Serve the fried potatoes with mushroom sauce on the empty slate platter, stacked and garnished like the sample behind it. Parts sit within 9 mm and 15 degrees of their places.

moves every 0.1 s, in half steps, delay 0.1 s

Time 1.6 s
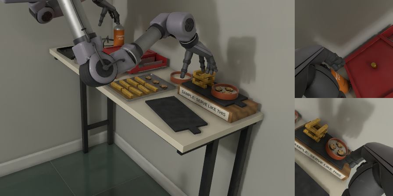C526 R551607532500600500580500559096t515488623i526605624m505606625r484606622l460602603e470586472 L452607709500600500420500441096t515512623i526395624m505394625r484394622l460398603e380580637

hold
B500500497
B499500491
B498500481
B498500472
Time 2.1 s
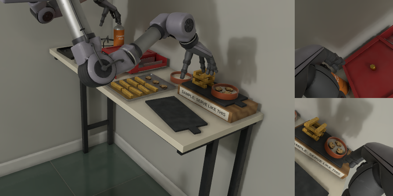C526 R551607529500600500581500558096t515488623i526605624m505606625r484606622l460602603e469586471 L454607708500600500419500442096t515512623i526395624m505394625r484394622l460398603e381580637

B497500462
B496500454
B496500446
B495500440
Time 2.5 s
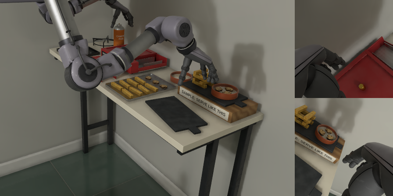C526 R548607509500600500588500548096t515488623i526605624m505606625r484606622l460602603e461586463 L474607699500600500412500452096t515512623i526395624m505394625r484394622l460398603e391580637

B495500434
B494500428
B494501424
B494501421
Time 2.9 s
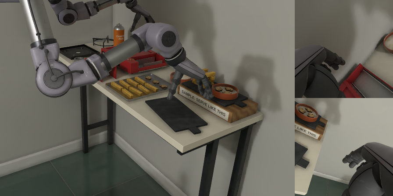C526 R537607478500600500596500529096t515488623i526605624m505606625r484606622l460602603e444586450 L503607678500600500404500471096t515512623i526395624m505394625r484394622l460398603e409580635

B493500419
B493500417
B494500420
B494501420
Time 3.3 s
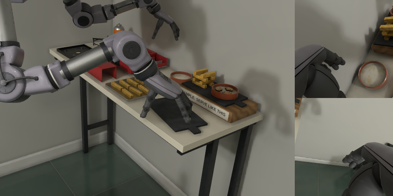C526 R516607443500600500600500505096t515488623i526605624m505606625r484606622l460602603e419586440 L532607646500600500400500495096t515512623i526395624m505394625r484394622l460398603e430580627

B494501424
B494500427
B494500430
B495500438
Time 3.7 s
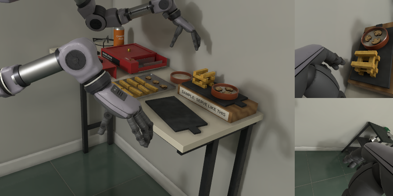C526 R490607417500600500598500482096t515488623i526605624m505606625r484606622l460602603e394586436 L552607611500600500402500518096t515512623i526395624m505394625r484394622l460398603e449580615

B496500444
B496500451
B497500460
B497500468
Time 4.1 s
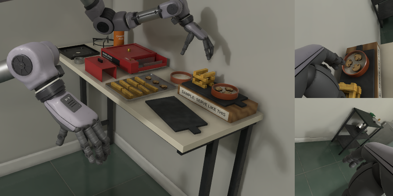C526 R468607402500600500594500466096t515488623i526605624m505606625r484606622l460602603e375586436 L560607584500600500406500534096t515512623i526395624m505394625r484394622l460398603e460580604

B498500477
B499500486
hold
hold
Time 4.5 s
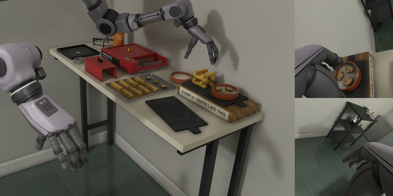C526 R459607398500600500592500460096t515488623i526605624m505606625r484606622l460602603e367586438 L562607573500600500408500539096t515512623i526395624m505394625r484394622l460398603e464580598

hold
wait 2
Li500499500
Lt500505498i501493497m500497498r500499500
Lt500514494i502485492m500489494r499493496l499497498
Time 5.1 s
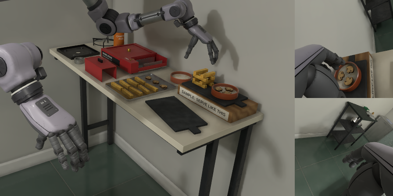C526 R459607398500600500592500461096t515488623i526605624m505606625r484606622l460602603e367586438 L562607574500600500408500539096t515512623i526394624m505394625r484394622l460398603e464580599

Lt500520489i503478485m500484489r498484490l498489492
Lt500519487i502480485m500478483r498477484l496482485
Lt500512490i502487486m500484487r498484487l496481482
Lt500506494r499493493l497488488
